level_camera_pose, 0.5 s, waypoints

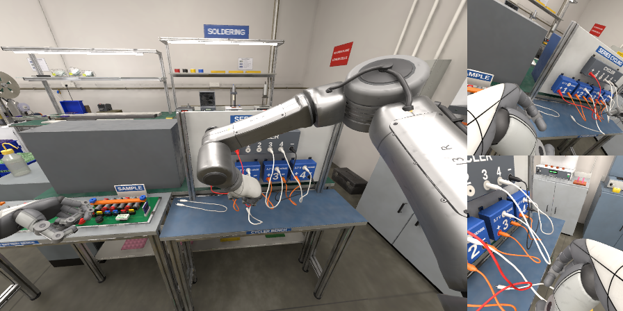R 29 361 413, -17 90 41, 98 13 13, 11, tips 17 31 122, 18 70 123, 7 47 80, -11 43 71. L -367 318 267, 88 47 -4, 0 -9 -100, 11, tips 17 -31 122, 18 -70 123, 7 -47 80, -11 -43 71. Base. Camera 1340, 0 44 90, 100 0 0
R507590353483590541598513513011t500500500i500500500m500500500r500500500 L408579317588547496500491400011t500500500i500500500m500500500r500500500 B500500500

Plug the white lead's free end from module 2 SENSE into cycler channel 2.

R495616351492591540598501517011t500499500r500501500
